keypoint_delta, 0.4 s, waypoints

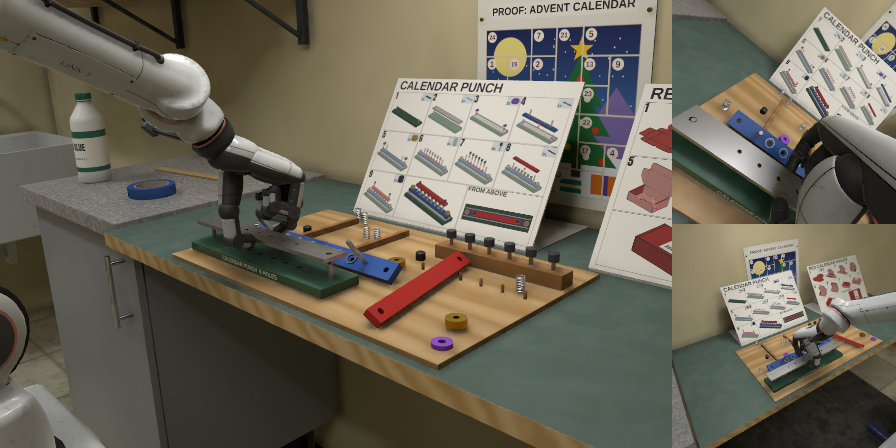R -130 322 1013, 4 100 0, 74 -3 67, 21, tips 24 37 154, 24 96 156, 9 64 89, -14 60 79, -31 60 72. Base. Camera 1229, -1 28 96, 100 5 0

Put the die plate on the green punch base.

R500503500511500510488501489t502521492i503480491m500500500r500499500l501500500 B500500500
